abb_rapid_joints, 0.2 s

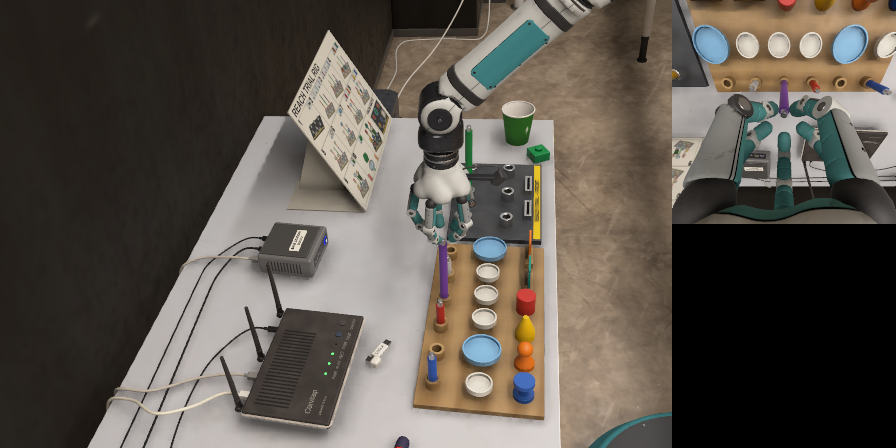R joints -5 30 103 0 46 -31, 592 49 197, 0 0 -100, 81 59 0, 32, tips 0 -24 146, 23 -7 147, 14 20 146, -14 19 146, -22 -7 147. Torso joints 822. Base. Camera 464 1168 1087, 22 -76 -61, -97 -20 -10
MoveAbsJ [-5.1,30.2,103.2,0.0,46.2,-30.9], vmax, fine, tool0;
g_MoveTo 32.3;
Set_thumb [0.0,-24.3,146.3];
Set_index [23.0,-7.3,146.6];
Set_middle [14.3,19.6,146.3];
Set_ring [-13.7,19.4,146.5];
Set_little [-22.4,-7.3,146.7];
Set_torso [822.5];
Set_base [0.0,0.0,0.0];

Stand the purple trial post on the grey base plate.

MoveAbsJ [-5.1,32.8,103.2,0.3,43.9,-31.2], vmax, fine, tool0;
g_MoveTo 32.4;
Set_index [23.1,-7.2,146.5];
Set_middle [14.5,19.6,146.3];
Set_ring [-14.3,19.1,146.6];
Set_little [-22.4,-7.4,146.7];
Set_base [-0.1,0.0,0.0];
